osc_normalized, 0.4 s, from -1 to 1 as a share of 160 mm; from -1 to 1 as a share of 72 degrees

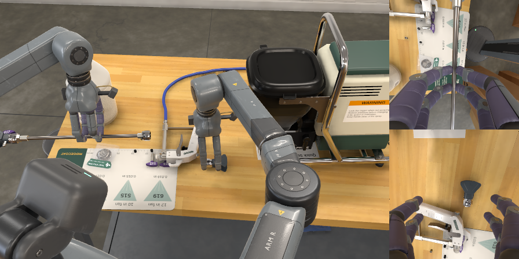R 735 53 72, 11 1 -99, -87 -48 -10, 148, tips 22 -78 176, 22 89 174, -22 80 176, -22 -83 176. L 516 325 230, -17 -7 -98, -90 -40 18, 3, tips 22 11 175, 22 -11 175, -22 -12 175, -22 11 175. Camera -63 -275 1090, 61 29 -74, 40 -91 -2

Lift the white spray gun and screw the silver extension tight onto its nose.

[0.010, 0.133, 0.043, 0.037, 0.009, -0.274, -0.92, 0.000, -0.005, -0.006, 0.000, 0.000, 0.000, 0.000, 0.000, 0.000, 0.000, 0.009, 0.004, 0.000, 0.000, 0.000, 0.000, 0.000, 0.000, 1.00, 0.000, 0.000, 0.000, 0.000, 0.000, 0.000, 0.000, 0.000, 0.000, 0.000, 0.000, 0.000]
